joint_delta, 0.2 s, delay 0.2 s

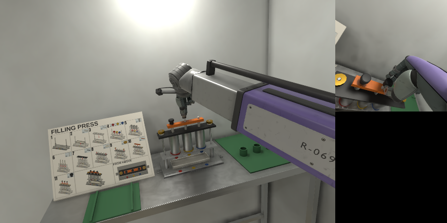R joints -22 104 135 -29 -65 40, 752 198 1117, 18 -5 -98, 95 -26 19, 17, tips 15 30 122, 24 62 123, 6 62 123, -8 28 64, -17 31 56. Torso joints 650. Base. Camera 8 356 1366, 95 -12 -29, -16 -98 -14

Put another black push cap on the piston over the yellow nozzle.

R502500499501501498485t501512497i499495499m500494498r500500499l500500501 B500500500
